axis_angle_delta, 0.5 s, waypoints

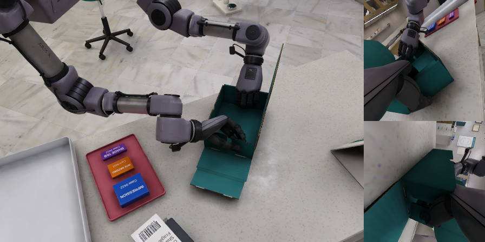R 616 -162 801, 88 -15 -46, 16 99 -2, 0, tips 12 40 124, 21 52 124, 5 52 125, -11 52 121, -29 49 110. L 596 40 779, 6 -7 -100, 6 100 -7, 14, tips 15 -27 124, 21 -55 126, 5 -55 126, -11 -54 122, -29 -53 109. Base. Camera 650 -668 1487, -25 61 -75, 95 31 -6

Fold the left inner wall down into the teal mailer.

right position: -0.3 0.2 -0.8; rotation: -0.03 -0.97 0.25 1.8; thumb: 0.6 2.8 -1.4; index: -0.1 -1.8 -0.9; middle: 0.0 -0.7 -0.5; ring: 0.0 -0.3 -0.2; little: 0.0 0.0 0.0
left position: 0.0 0.5 0.0; rotation: -0.99 0.05 -0.11 5.8; gripper: 0.0; thumb: 0.4 -3.5 -1.3; index: -0.1 2.1 -0.8; middle: 0.0 1.0 -0.4; ring: 0.0 0.5 -0.3; little: 0.0 0.2 -0.1
base: 0.0 0.0 0.0
